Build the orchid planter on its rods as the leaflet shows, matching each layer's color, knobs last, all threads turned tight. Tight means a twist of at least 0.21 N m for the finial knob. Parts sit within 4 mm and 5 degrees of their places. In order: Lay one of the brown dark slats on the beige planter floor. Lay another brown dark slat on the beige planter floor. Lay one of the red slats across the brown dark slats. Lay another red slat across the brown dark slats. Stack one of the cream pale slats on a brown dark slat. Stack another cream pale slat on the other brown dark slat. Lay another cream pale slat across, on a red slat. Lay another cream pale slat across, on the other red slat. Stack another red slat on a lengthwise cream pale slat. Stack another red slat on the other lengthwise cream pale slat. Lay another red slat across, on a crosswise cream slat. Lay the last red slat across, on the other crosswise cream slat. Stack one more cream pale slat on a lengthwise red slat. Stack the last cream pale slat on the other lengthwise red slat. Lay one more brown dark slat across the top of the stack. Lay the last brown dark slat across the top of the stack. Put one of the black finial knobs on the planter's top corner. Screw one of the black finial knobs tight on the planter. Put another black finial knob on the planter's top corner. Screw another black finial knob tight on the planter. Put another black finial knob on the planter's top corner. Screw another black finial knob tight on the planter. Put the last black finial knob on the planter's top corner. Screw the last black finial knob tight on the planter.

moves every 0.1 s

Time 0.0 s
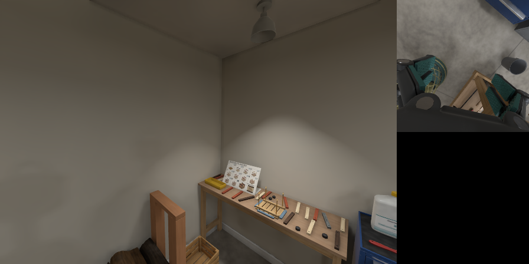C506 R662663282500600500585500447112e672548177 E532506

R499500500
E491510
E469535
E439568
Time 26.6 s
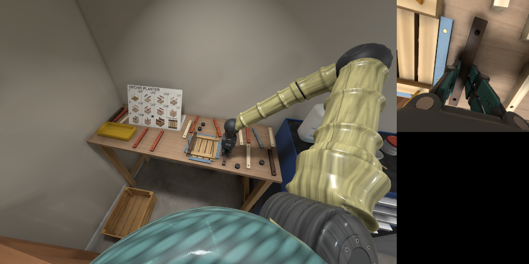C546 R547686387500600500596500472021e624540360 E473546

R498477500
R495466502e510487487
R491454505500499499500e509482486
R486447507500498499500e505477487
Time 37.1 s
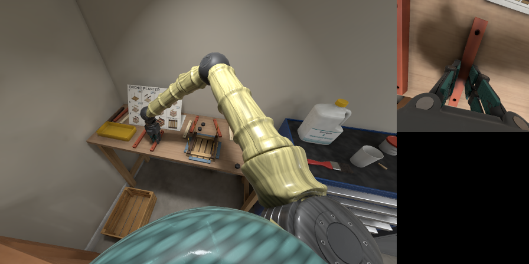C546 R430686416500600500597500476021e517553384 E473546

R500489499
R502480498e505483498
R507473496500502500500
R519468491500511500500
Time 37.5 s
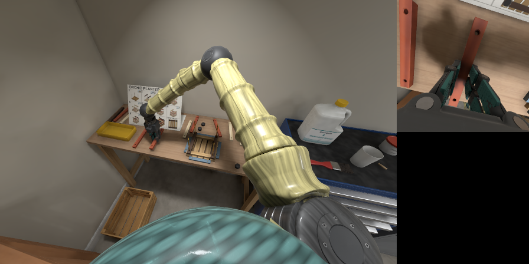C546 R431680416500600500597500476021e520546384 E473546

R530467485500520500500
R537466481499525500500
R540465480499527499500e530453489
R540464480499528499500e529452486
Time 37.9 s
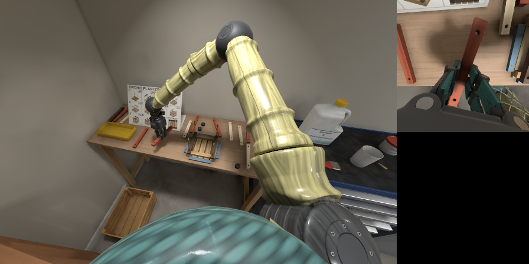C546 R446664408499600501583501444021e532527380 E473546

R540464479499528499500e529454484
R541466479499528499500e531457482
R543468478499528499500e530458479
R545473477499528499500e530461478
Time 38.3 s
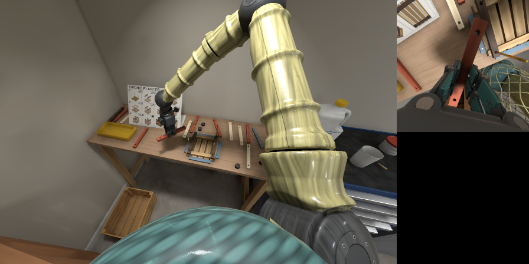C546 R461651400499600501557501418021e545508372 E473546

R547478476499528499500e528463477
R549486475499528499500e525466476
R550491475499528499500
R549496475500527499500
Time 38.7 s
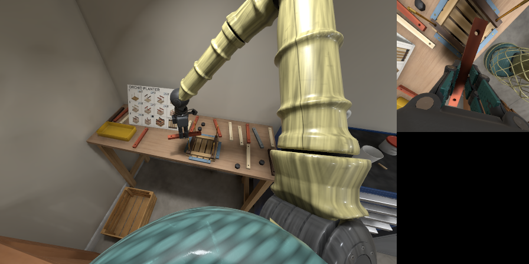C546 R484643388499600500514500401021e557493362 E473546

R545498477500525499500
R537499480499521499500
R529500485499516499500e504485486
R520502490500511499500e498489491
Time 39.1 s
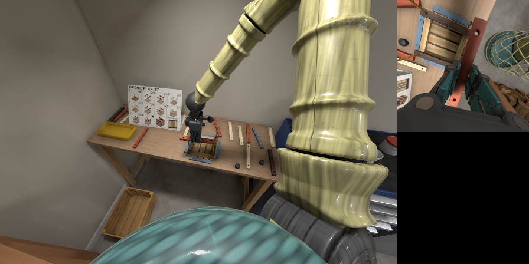C546 R499642380499600500485500401021e561484354 E473546

R511503494500507499500e497494496
R505501498
hold
hold
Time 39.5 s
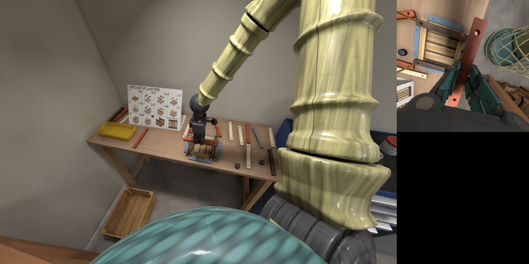C546 R503643378500600500477500403021e561483353 E473546

R499500499
R499500499
hold
hold
